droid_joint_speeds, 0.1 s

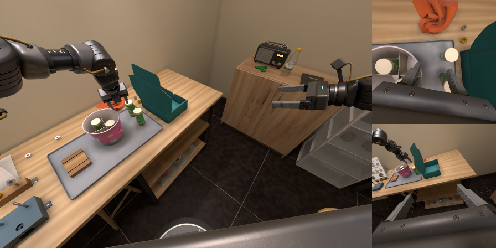R joints -6 79 27 121 -51 19 -94, 480 -392 311, 59 67 -44, 72 -69 -8, 110. L joints 106 16 -126 70 -61 5 -10, 708 258 155, 32 15 -94, 41 -91 0, 64. Torso joints 725. Base. Camera 128 -10 618, 65 -8 -75, -13 -99 0

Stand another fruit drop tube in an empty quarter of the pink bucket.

[-0.01, -0.02, 0.03, -0.01, -0.03, 0.01, -0.02, 0.00, -0.05, -0.14, -0.10, -0.31, 0.28, 0.17, -0.69, 0.42, 0.001, 0.000, 0.000, 0.00]
